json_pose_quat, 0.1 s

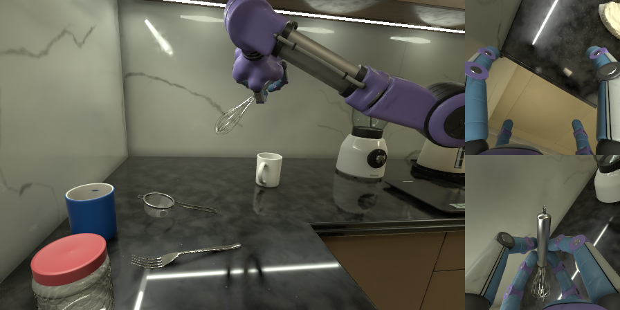R 622 -621 1097, -18 -89 -41, 2 42 -91, 23, tips 0 -22 177, 21 4 177, 3 20 177, -19 -4 176. L 736 258 1012, 0 0 -100, 0 -100 0, 195, tips 0 110 179, 110 0 179, 0 -110 179, -110 0 179. Camera 654 102 1083, 7 -96 -27, -100 -8 5
{"right": {"position": [0.622, -0.621, 1.097], "rotation": [0.071, -0.055, -0.839, 0.537], "gripper": 0.023, "thumb": [0.000, -0.022, 0.177], "index": [0.021, 0.004, 0.177], "middle": [0.003, 0.020, 0.177], "ring": [-0.019, -0.004, 0.176]}, "left": {"position": [0.736, 0.258, 1.012], "rotation": [0.000, -1.000, 0.000, 0.000], "gripper": 0.195, "thumb": [0.000, 0.110, 0.179], "index": [0.110, 0.000, 0.179], "middle": [0.000, -0.110, 0.179], "ring": [-0.110, 0.000, 0.179]}}

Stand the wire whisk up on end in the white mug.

{"right": {"position": [0.607, -0.622, 1.104], "rotation": [0.173, 0.033, -0.811, 0.558], "gripper": 0.007, "thumb": [0.002, -0.007, 0.168], "index": [0.001, -0.013, 0.165], "middle": [-0.013, -0.001, 0.164], "ring": [0.000, 0.013, 0.164]}}
